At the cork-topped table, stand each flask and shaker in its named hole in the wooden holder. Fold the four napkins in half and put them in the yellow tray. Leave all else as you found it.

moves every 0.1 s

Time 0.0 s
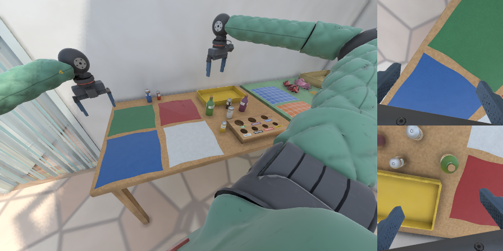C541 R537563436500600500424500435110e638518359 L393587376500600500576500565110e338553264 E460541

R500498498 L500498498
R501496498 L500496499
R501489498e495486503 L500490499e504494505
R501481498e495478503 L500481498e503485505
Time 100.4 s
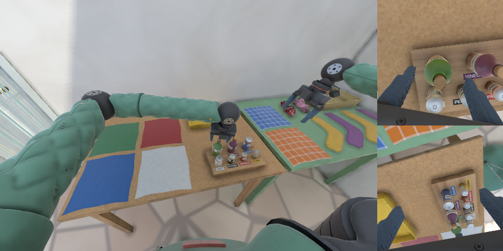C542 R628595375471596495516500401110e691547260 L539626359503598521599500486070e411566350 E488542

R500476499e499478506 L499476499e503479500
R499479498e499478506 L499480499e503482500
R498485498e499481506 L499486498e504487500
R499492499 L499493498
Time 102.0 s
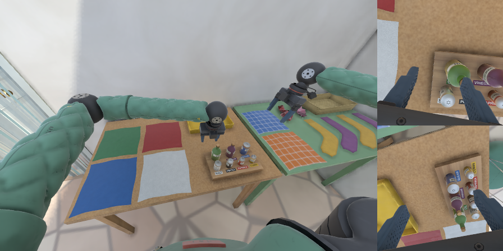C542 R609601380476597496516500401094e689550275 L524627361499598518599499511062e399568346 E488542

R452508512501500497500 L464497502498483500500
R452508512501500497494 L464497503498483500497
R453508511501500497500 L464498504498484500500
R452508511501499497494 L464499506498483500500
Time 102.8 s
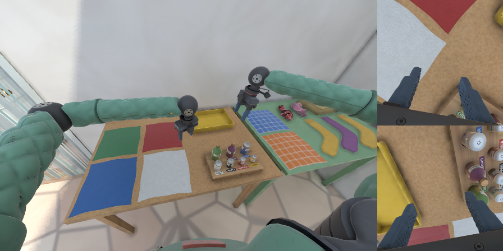C542 R570609391484599497517500402071e674560313 L495627367494599511583499556055e373570334 E488542

R453511511501500498500 L463504517499483499500
R453512511501500497497 L463505518499483498497
R453513511 L462505519499483498500
R452513511500500498500 L462505519500483498500
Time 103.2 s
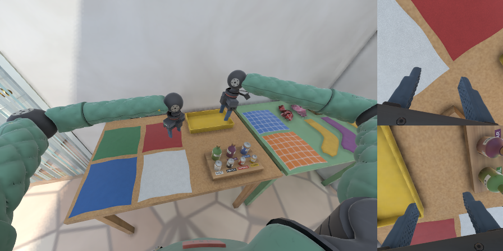C542 R548616397488599498517500402065e661565330 L477630376494600507563498578054e362573326 E488542

R453514511501500497500e459513541 L462504518500483498500
R453514511501500497495e460509538 L462504518499483499500
R454513511501500498500 L464504518499483499500
R455513511501500498497 L465505517499483498500
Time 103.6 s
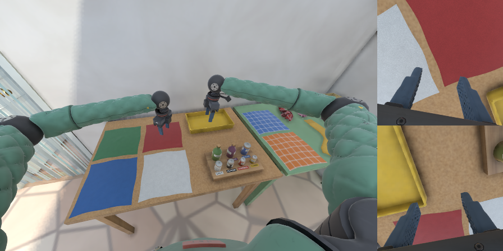C543 R527623402492600499517500402060e645570346 L461633384495600504540498591052e354574319 E488542

R455514510501500498500 L464505518500483498500
R453514510501500498500 L462504519500483498500
R452514511501500498500 L462504519500483498500
R452514511501500498495e448510528 L462505518499483499500
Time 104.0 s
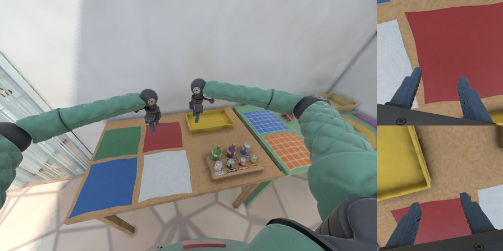C543 R510629406495600499517500402057e626575358 L447636392497600503519498598052e347576312 E488542

R454514511501500498500e449508525 L463505518499483499500
R457514511501500498500 L465505518500484498497
R461518509501500498500 L469510516500485498500
R466525508 L473516515499486499500
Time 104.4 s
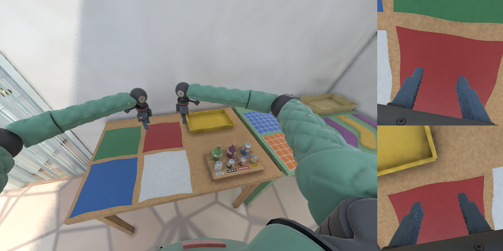C543 R489638412499600500517500402052e608579366 L431640401500600501491499600049e344578308 E488542

R476531507501500499500 L482524511500491499500
R486535505500500500497 L491531508
R493531503 L497530505
R497526501e487513501 L500524503500500501500
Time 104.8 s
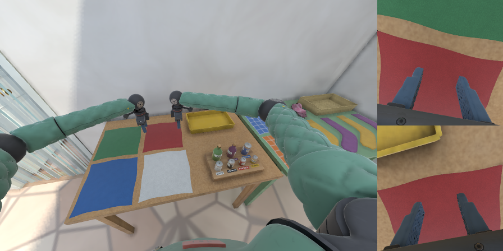C543 R481652414500600499517499402049e599586367 L425653405501600500483500599049e345583307 E488542

R498517501501500500500 L501516501
R499510500 L501510500
R500504500 L500504500
hold
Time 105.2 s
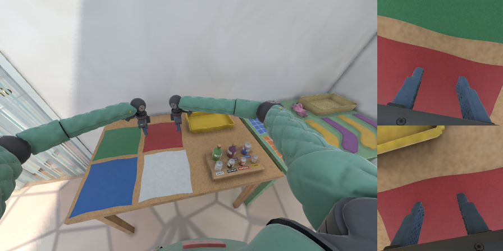C543 R480658415500600500517500402049e597587367 L425658405500600500483500598049e346586307 E488542

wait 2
R500499499
L501499499
L502499499
R501499499
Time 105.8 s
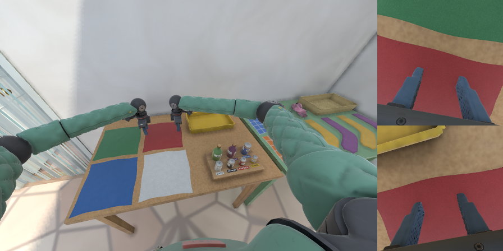C543 R480658415500600500517500402049e597588368 L425658406500600500483500598049e346586307 E488542

L502498499
hold
hold
R500501499 L500501499
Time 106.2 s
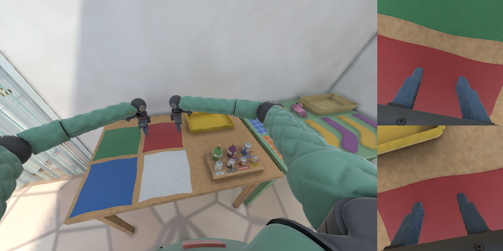C543 R480658415500600500517500402049e597588368 L425658406500600500483500599049e346586307 E488542

R500504499 L500504499
R501507499 L500507499
R501510499 L501510499
R501514499 L501514498
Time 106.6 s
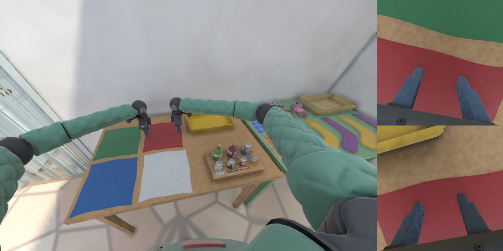C543 R480663415500600500517500402049e597589367 L425663406500600500483500599049e347588307 E488542

R501517499 L500517498
R501515500 L499515499
R501512500 L500512499
R501508499500501500500 L501508499
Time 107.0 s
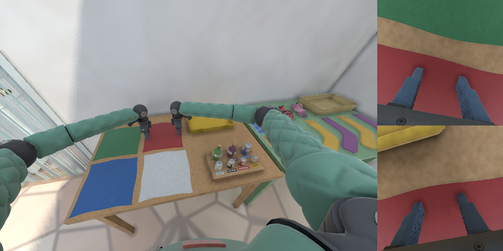C543 R481669415500600500517500402049e596593366 L425669405500600500483500599049e348591307 E488542

R501505498 L501505499
R501501499 L500501499
hold
hold
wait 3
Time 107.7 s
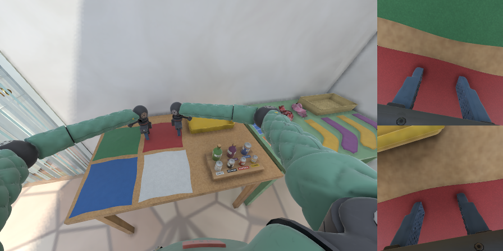C543 R481670415500600500517500401049e596594366 L425670405500600500483500599049e348591307 E488542

R500500499 L501500499
R500501499 L501501499
R501502499 L500502499
R501502499 L500501499
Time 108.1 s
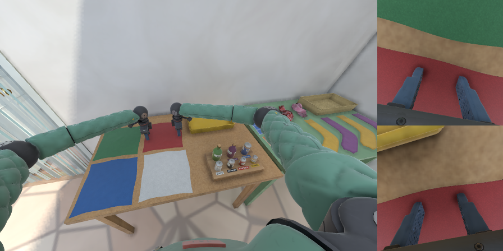C543 R481672415500600500517500401049e596594366 L425672405500600500483500599049e348592307 E488542

R501502499 L500501499
R500502499 L500502499
hold
hold
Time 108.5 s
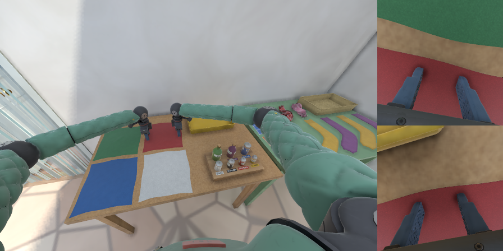C542 R481672416500600500517500401049e595595366 L425672406500600500483500599049e348592308 E488542

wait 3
R500502499500500500494 L501502499500500500494
hold
L500501499
hold
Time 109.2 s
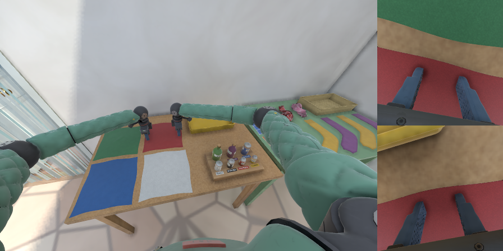C542 R481672416501600500517500401044e595595367 L425672406500600500483500599049e348592308 E488542

R501501499
hold
hold
hold
R500502499500500500495 L500502499500500500495
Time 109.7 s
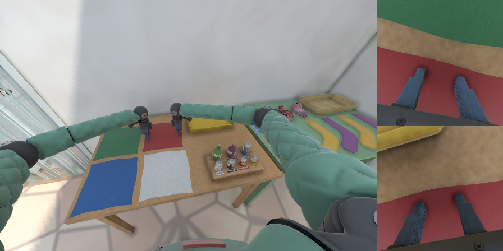C542 R481672416500600500517500401043e595595366 L425672406500600500483500599044e348592308 E488542

hold
R501502499500500500490 L500501499
hold
R501501499500500501504 L501501499500500500494
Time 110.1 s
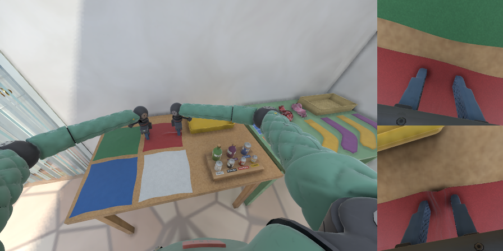C542 R481672416500600500517500401031e595595367 L425672406500600500483500599039e348592308 E488542

L501502499
R501502499500500500500
L500501498
R501502498500500500494 L500501499500500500495
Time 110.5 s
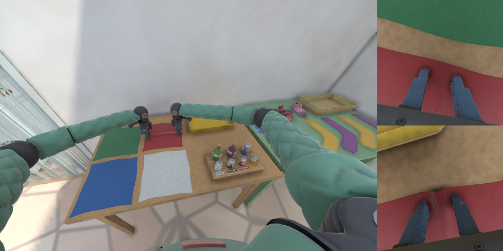C542 R481672416500600500517500401034e596595366 L425672406500600500483500599034e348592308 E488542

hold
R501502499500500500493
L501502499
R501502499500500500495 L501502499500500500494
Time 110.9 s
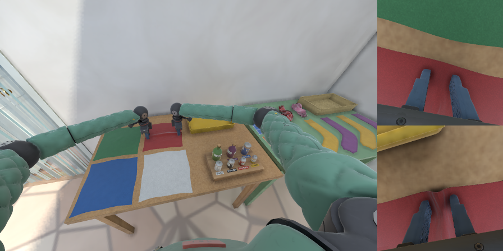C542 R481672416500600500517500401028e596595366 L425672406500600500483500598029e349592308 E488542

hold
L500501499
hold
R501502499500500500494 L500501498500500500495
hold
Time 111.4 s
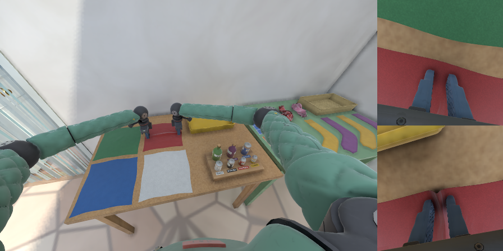C542 R481672416500600500517500401019e596595366 L425672406500600500483500599019e348592308 E488542

R501501499 L501502499
hold
R501502499500500500495 L500501499500500499494
hold
L500502499500500500500
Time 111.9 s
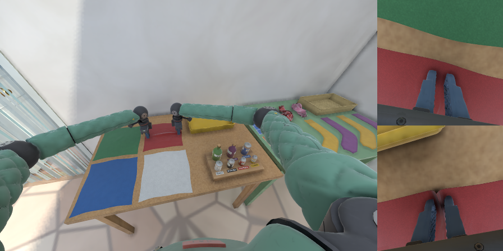C542 R481672416500600500517500401014e596595366 L425672406500600500483500599014e348592308 E488542

hold
R501502499500500500495 L500501499500500500496
hold
L500502499
hold
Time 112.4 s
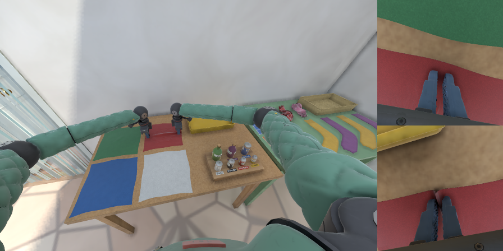C542 R481672416500600500517500401008e596595366 L425672406500600500483500599010e348592308 E488542

R501502499500500500497 L500501499500500500497
L500501499500500500497
R501502499500500500505 L500502499
hold
R501502499500500500495 L500502499500500500495
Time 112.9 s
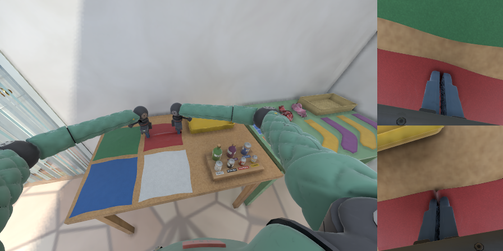C542 R481672416500600500517500401004e596595366 L425672406500600500483500599004e348592308 E488542

hold
L500501498
hold
hold
L501502499
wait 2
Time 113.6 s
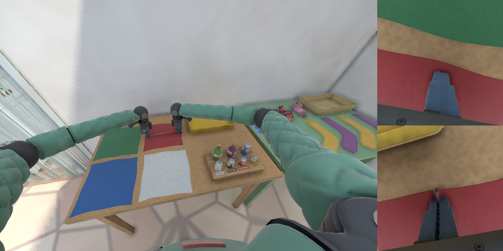C542 R481672416500600500517500401002e596595366 L425672406500600500483500599000e348592308 E488542

L500499498
L500497498500500500525
L501495499
L503495499500500500540
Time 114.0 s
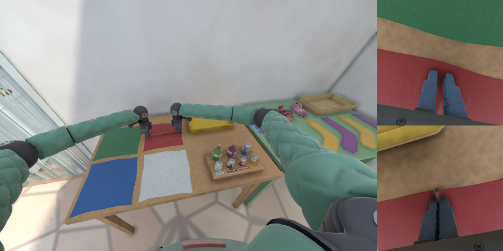C543 R481672415500600500517500401002e596595366 L425671406500600500483500599021e348592307 E488542

L503496499500500500540
L503498499500500500522
hold
L501500499
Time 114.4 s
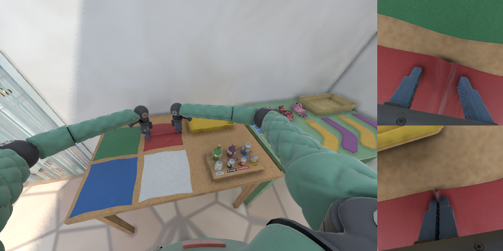C543 R481672415500600500517500401002e596595366 L426671406500600500483500599054e349592308 E488542

hold
L500501500
hold
L501499499
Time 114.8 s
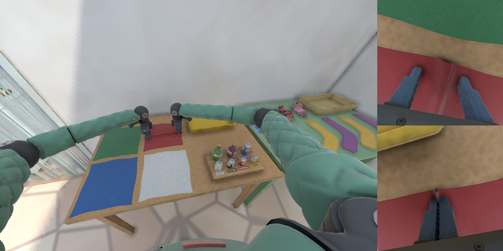C543 R481672415500600500517500401002e596595366 L426671406500600500483500599054e349592308 E488542

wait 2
L500499499
L500500499
L501502499
L501502499
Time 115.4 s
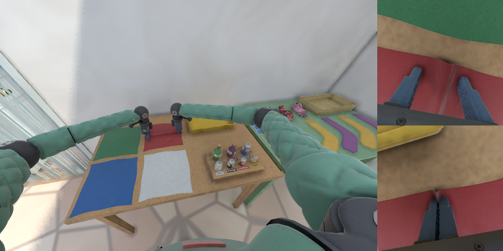C543 R481672415500600500517500401002e596595366 L426672406500600500483500599054e349592308 E488542

L501503499
hold
hold
L501502499
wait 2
L501502499500500500495
hold
L501502499500500500495
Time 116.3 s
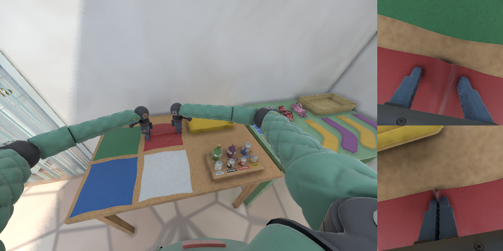C542 R481672416500600500517500401002e596595366 L426672406500600500483500599050e349592308 E488542

hold
L501502499500500499495
hold
hold
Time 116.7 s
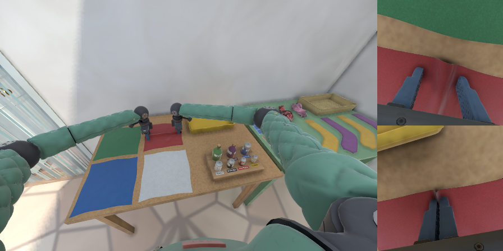C542 R481672416500600500517500401002e596595366 L426672406500600500483500598045e349592308 E488542

hold
L501502499500500500496
hold
hold
hold
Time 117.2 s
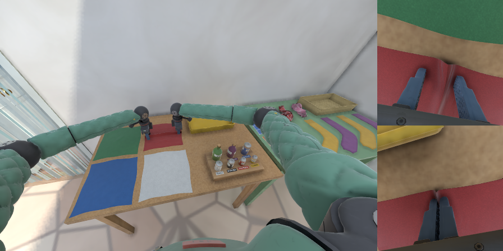C542 R481672416500600500517500401002e596595366 L426672406500600500483500598042e349592308 E488542

L501502498500500500494
hold
hold
hold
L500502499500500500497
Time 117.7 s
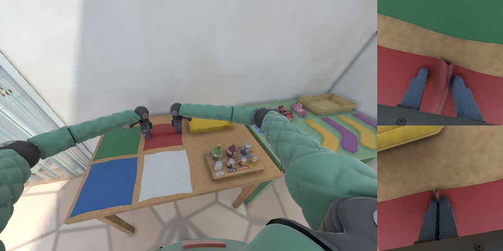C542 R481672416500600500517500401002e596595366 L426672406500600500483500598036e349592308 E488542

hold
hold
hold
L500502499500500500495
hold
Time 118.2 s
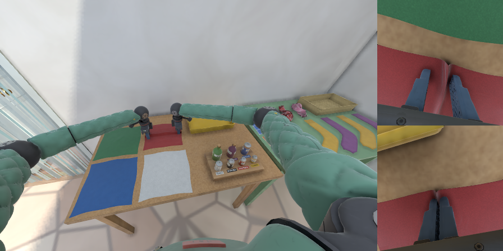C542 R481672416500600500517500401002e596595366 L426672406500600500483500599030e349592308 E488542

hold
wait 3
L501502498500500500493
hold
L500502499
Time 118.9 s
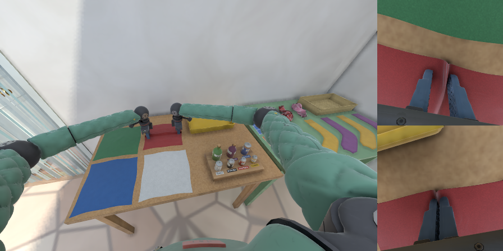C542 R481672416500600500517500401002e596595366 L426672406500600500483500599023e349592308 E488542

hold
L500501499500500500496
hold
L500502499
hold
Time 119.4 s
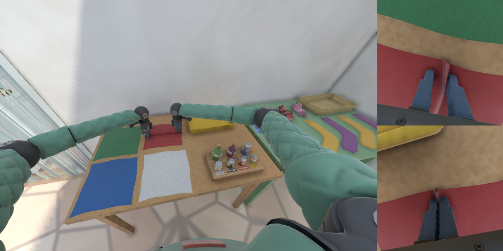C542 R481672416500600500517500401002e596595366 L426672406500600500483500599020e349592308 E488542

L500502498500500500493
hold
hold
hold
L500501499500500500496
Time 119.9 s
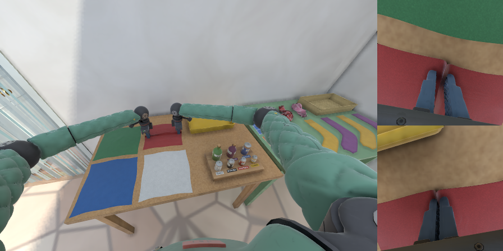C542 R481672416500600500517500401002e596595366 L426672406500600500483500599013e349592308 E488542

hold
L501502498
hold
L500502498500500500497
hold
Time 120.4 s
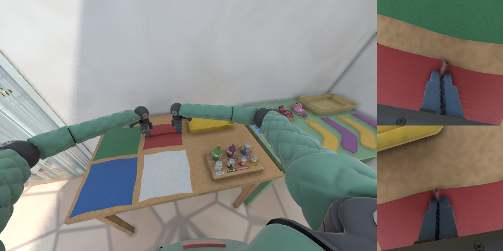C542 R481672416500600500517500401002e596595366 L426672406500600501483499599004e349592308 E488542

L501502498499500500503
hold
L501502498500500500495
hold
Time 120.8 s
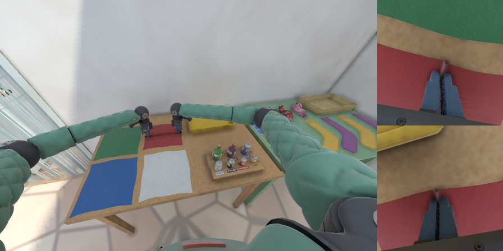C542 R481672416500600500517500401002e596595366 L426672406499600501483499599004e349592308 E488542

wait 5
L501501498
hold
hold
R501498499 L501498498
R501495499 L501495498
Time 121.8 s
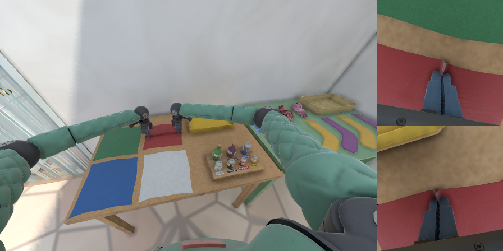C543 R481672415500600500517500401002e596595366 L426672406499600500483500599002e349592308 E488542

R500490499 L500490498
R500484499 L500484498
R501479499 L500479499
R501475499 L501475499
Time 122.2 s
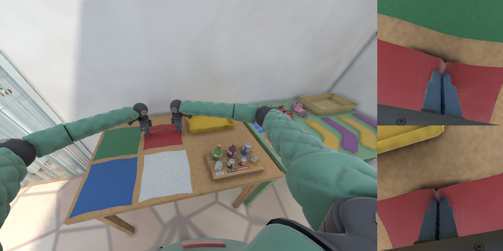C543 R481666415500600500517500401002e597592366 L426666405500600500483500599002e348590307 E488542

R500470499 L501471499
R500467499 L501467499
R500463499e497484505 L500463500
R501462499 L500462500
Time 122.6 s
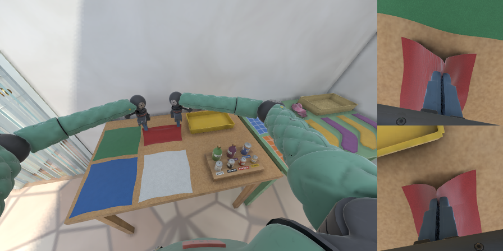C543 R481651415500600500517500401002e598587368 L426651405500600500483500599002e346584307 E488542

R500462499 L500461499
R501463498 L501464499
R502464501 L502465501
R506468503 L505467502
